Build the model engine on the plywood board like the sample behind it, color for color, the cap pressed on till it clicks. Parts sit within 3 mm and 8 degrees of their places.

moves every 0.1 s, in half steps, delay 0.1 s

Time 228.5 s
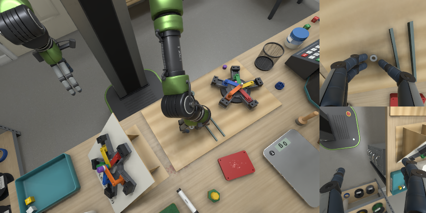C565 R411627335515596475547471417126t500425646i512574647m488574647e370553409 L521668299495600500599505512024t500521646i512480647m488480646e499558365

hold
Lt500495500i500505500m500504500
hold
Lt500495500m500504500
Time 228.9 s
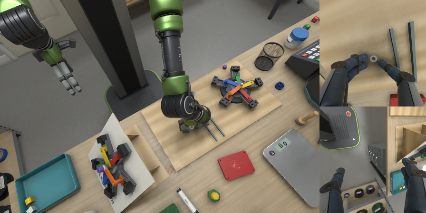C565 R411627335515596475547471417126t500425646i512574647m488574647e370553409 L521668299495600500599505512021t500519646i512482647m488482646e499558364

Lt500495500i500505500m500504500
Lt500495500i500505500m500504500
Lt500495500i500505500m500504500
Lt500495500i500505500m500504500
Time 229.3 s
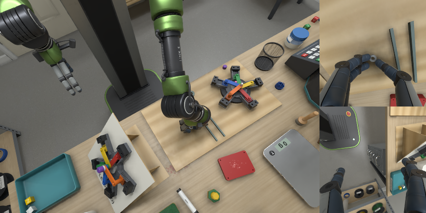C565 R411627335515596475547471417126t500425646i512574647m488574647e370553409 L521668299495600500599505512009t500513646i512487647m488486646e499558364

Lt500499500i500501500m500504500
Lm500505500
Li500499499m500505500
Lm500505500
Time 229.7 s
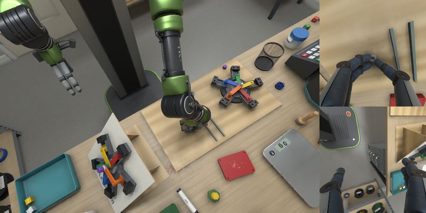C565 R411627335515596475547471417126t500425646i512574647m488574647e370553409 L521668299495600500599505512005t500512646i512488647m488491646e499558365

Lt500498500i500502500m500500499
Lt500495498i500504499m500501499
hold
hold
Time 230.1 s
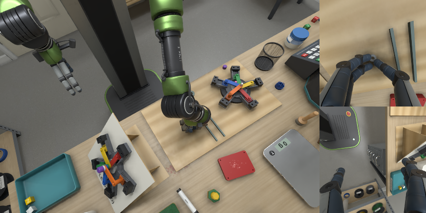C565 R411627335515596475547471417126t500425646i512574647m488574647e370553409 L521668299495600500599505512002t500510645i512489647m488493646e499558365

hold
Li500503499
Lm500501500
Lt500498500i500504499
Lt500497499
Lm500501500
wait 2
L500490502
L502476502
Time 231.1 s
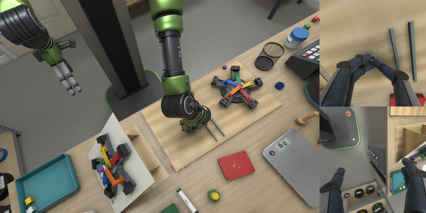C565 R411627335515596475547471417126t500425646i512574647m488574647e370553409 L521668299495600500599505512000t500508644i512489647m488495646e499558365

L505450505500498500500i500505498
L516430514500494500500
L542426534500484500500
L571436557500474500500
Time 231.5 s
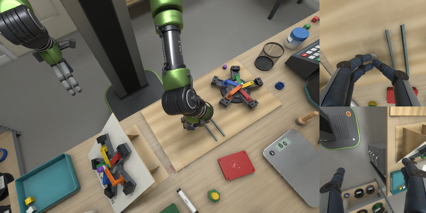C565 R411627335515596475547471417126t500425646i512574647m488574647e370553409 L522660300495600499599505514000t500508644i512489647m488495646e498562372

L595450572500466500500
L608460580500462500500
L611466583500460500500
L611468585502458500500
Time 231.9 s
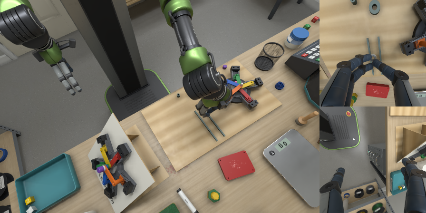C565 R411627336515596475547471417126t500425646i512574647m488574647e370553409 L537652311495600498595506532000t500508644i512489647m488495646e501567384

L609468584502458500500
L609468584502460500500
L609470584502460500500
L607472582502462500500
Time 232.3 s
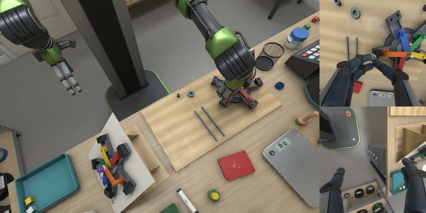C565 R411627336515596475547471417126t500425646i512574647m488574647e370553409 L556646324494600497584506553000t500508644i512489647m488495646e505569390

L597486573502464500500
L580502560500470498500
L553518542500480498500
L527524522
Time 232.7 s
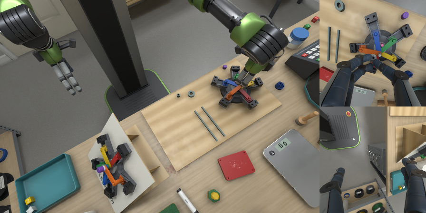C565 R412627336515596475547471417126t500425646i512574647m488574647e370553409 L571645336494600497572506569000t500508644i512489647m488495646e510568392

L509518509
L502510502
hold
hold
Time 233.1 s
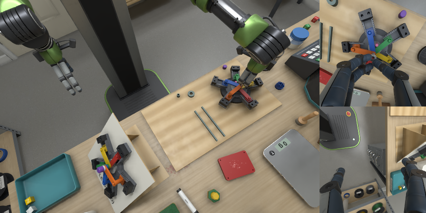C565 R412627336515596475547471417126t500425646i512574647m488574647e370553409 L574648338495600497571506571000t500508644i512489647m488495646e512568392

hold
hold
hold
hold
L498498502
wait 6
L500502500502500500500
L500506500
L500508500
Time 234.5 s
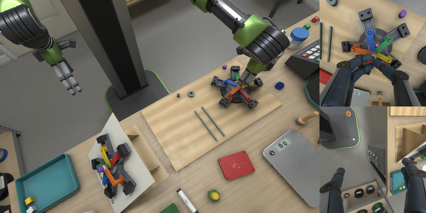C565 R412627336515596475547471417126t500425646i512574647m488574647e370553409 L574648338495600497571506571000t500508644i512489647m488495646e512568392

L498512502
L498514502
L498516502
L500516502
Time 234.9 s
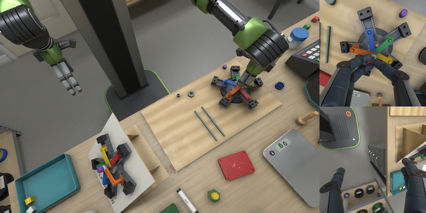C565 R412627336515596475547471417126t500425646i512574647m488574647e370553409 L574650338495600497571505571000t500508644i512489647m488495646e512567391

L500514502
L500510502
hold
hold
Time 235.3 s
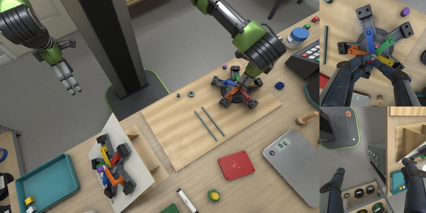C565 R412627336515596475547471417126t500425646i512574647m488574647e370553409 L574652338495600498571505571000t500508644i512489647m488495646e513567390

hold
hold
Lt500500499i500503499m500498500
Lt500504501i500499500m500494501
Lt500507501i500497500m500491501
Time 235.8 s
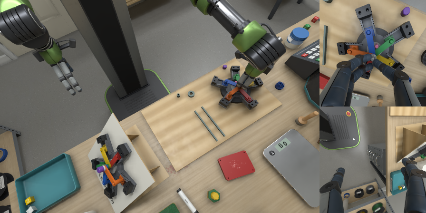C565 R411627336515596475547471417126t500425646i512574647m488574647e370553409 L574653338495600498571505571000t500508644i512489647m488495646e513567390

Lt500507502i500496500
Lt500505501
Lt500502500
hold
hold
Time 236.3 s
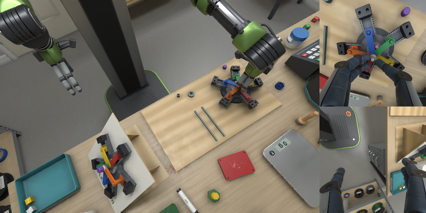C565 R412627336515596475547471417126t500425646i512574647m488574647e370553409 L574653338495600498571505571013t500515645i512485647m488486647e513567390

hold
L500488500
L497474504t500504500i500496500m500495500
L496452516500498500500t500507500i500493500m500492500
L491442537500496498500
L483460574500494498500
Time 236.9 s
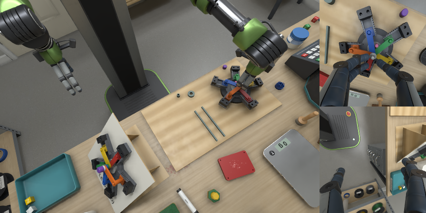C565 R412627335515596475547471417126t500425646i512574647m488574647e370553409 L574649338495600497570505571019t500518645i512483647m488483647e512568391

L476488608500490498500
L471514631500488500500
L470528637500486500500
L472536627498488500500
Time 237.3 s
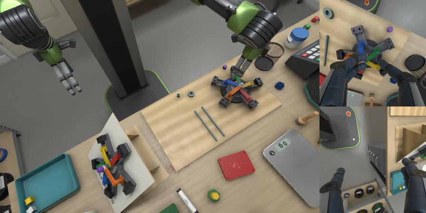C565 R411627336515596475547471417126t500425646i512574647m488574647e370553409 L571645353496600497567505574027t500522645i512479647m488478647e504571403

L476544610498490498500
L483556576
L489566547500496498500
L493562521
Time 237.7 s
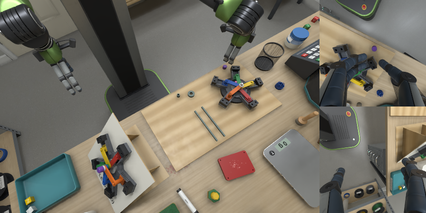C565 R411627336515596474547471417126t500425646i512574647m488574647e370553409 L567652371497600496562505578027t500522645i512479647m488478647e494572414

L497550510
L498530502
hold
hold
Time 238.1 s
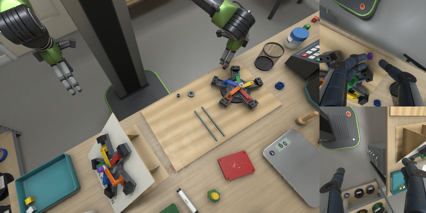C565 R412627336515596475547471417126t500425646i512574647m488574647e370553409 L566661374497600496562505578027t500522645i512479647m488478647e495572413

hold
hold
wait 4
L502500500
hold
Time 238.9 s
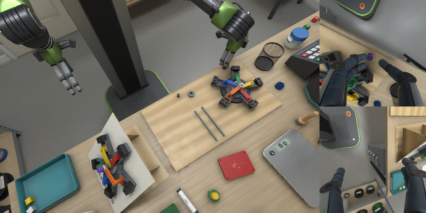C565 R411627336515596475547471417126t500425646i512574647m488574647e370553409 L566662374497600496562505578027t500522645i512479647m488478647e495572413

hold
hold
L497504495
L493510493
L491520491
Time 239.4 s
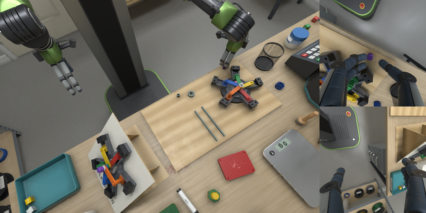C565 R411627336515596474547471417126t500425646i512574647m488574647e370553409 L566662374497600496562505579027t500522645i512479647m488478647e495572413

L493528493
L495528495
L498524498
hold
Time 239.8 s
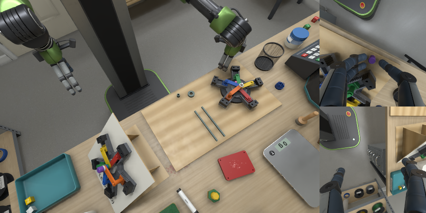C565 R411627336515596474547471417126t500425646i512574647m488574647e370553409 L565667372497600496562505578027t500522645i512479647m488478647e497572412

L500506500
hold
Lt500496500i500504500m500504500
Lt500495500i500505500m500505500
Li500505500m500505500
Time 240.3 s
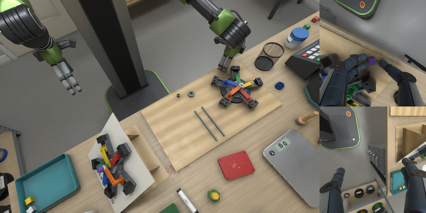C565 R411627336515596474547471417126t500425646i512574647m488574647e370553409 L565668372497600496562505578024t500521645i512480647m488480647e498572411

Lt500495500i500505500m500505500
Lt500495500i500505500m500505500
Li500505500m500505500
Lt500495500i500505500m500505500
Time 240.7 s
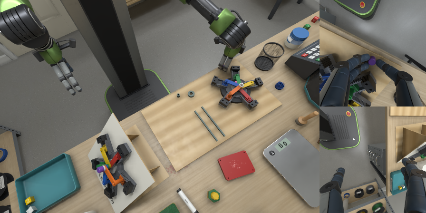C565 R411627336515596475547471417126t500425646i512574647m488574647e370553409 L565668372497600496562505578013t500515645i512485647m488486647e498572411

Lt500501500i500501500m500505500
Lt500501500i500500499m500506500
Lt500496498i500505498m500503499
Lt500489496i500508497m500504497
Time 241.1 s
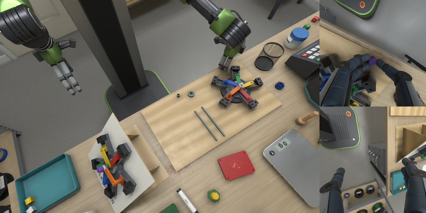C565 R411627336515596474547471417126t500425646i512574647m488574647e370553409 L565668372497600496562505578011t500516646i512486647m488490647e498572411

Lt500487495i500509497m500505497
Lt500489496m500506497
Li500509497
hold
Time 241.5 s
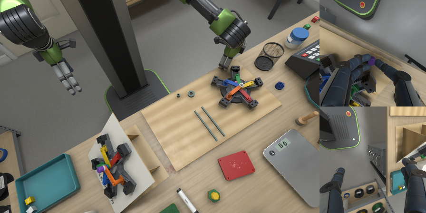C565 R411627336515596474547471417126t500425646i512574647m488574647e370553409 L565668372497600496562505578007t500512645i512487647m488489646e498572411

hold
L500488500
L500474500
L498448500
L498428498
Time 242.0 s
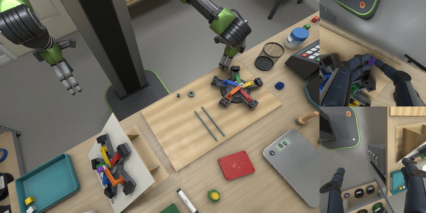C565 R412627336515596475547471417126t500425646i512574647m488574647e370553409 L565666372497600496562505578007t500512645i512487647m488489646e497572411

L503412482
L510408459500504502500t500490496i500510496m500508497
L517422426500508502500t500489495i500512495m500509496
L523442396500512502500t500487495i500513495m500510496
